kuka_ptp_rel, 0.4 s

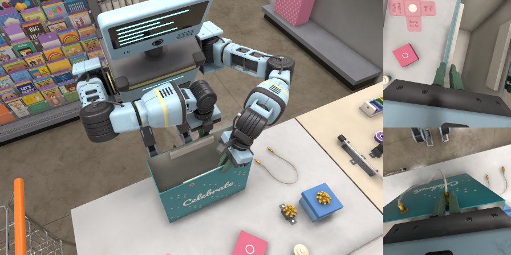R joints 139 4 -94 96 -68 86 -90, 402 61 260, 0 0 -100, 0 100 0, 10. L joints 126 28 -86 84 -70 79 -33, 556 58 266, 0 -39 -92, -100 0 0, 13. Torso joints 402. Base. Camera 918 -173 1043, -57 21 -79, 41 91 -5

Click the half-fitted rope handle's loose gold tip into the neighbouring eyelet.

R: PTP_REL {A1 -0.21, A2 -0.10, A3 -0.08, A4 -1.31, A5 -0.16, A6 0.36, A7 -1.14}
R: GRIP(0.0)
L: PTP_REL {A1 0.07, A2 -0.01, A3 0.03, A4 0.01, A5 0.01, A6 0.04, A7 0.04}
L: GRIP(0.0)
